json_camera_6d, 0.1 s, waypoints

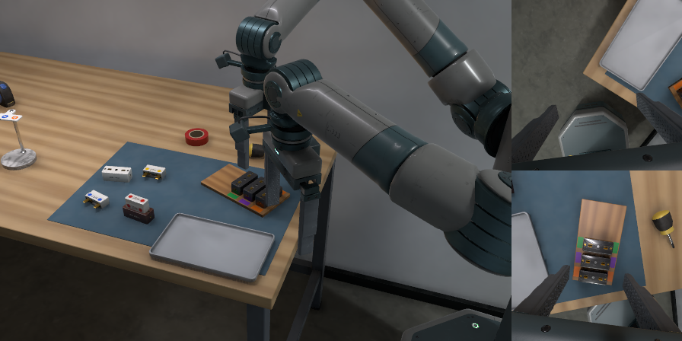R 5 -39 1176, 0 82 58, 64 -44 63, 87. L 56 89 948, 0 82 57, -36 -53 76, 128. Camera 761, 0 -82 -57
{"right": {"position": [0.005, -0.039, 1.176], "rotation": [-0.766, -0.371, 0.525, 0.643, -0.440, 0.627], "gripper": 0.087}, "left": {"position": [0.056, 0.089, 0.948], "rotation": [-0.931, 0.210, -0.297, -0.364, -0.531, 0.765], "gripper": 0.128}}

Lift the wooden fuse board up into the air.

{"right": {"position": [0.005, -0.014, 1.193], "rotation": [-0.774, -0.362, 0.519, 0.633, -0.440, 0.637], "gripper": 0.087}, "left": {"position": [0.056, 0.114, 0.965], "rotation": [-0.931, 0.210, -0.298, -0.364, -0.532, 0.764], "gripper": 0.128}}
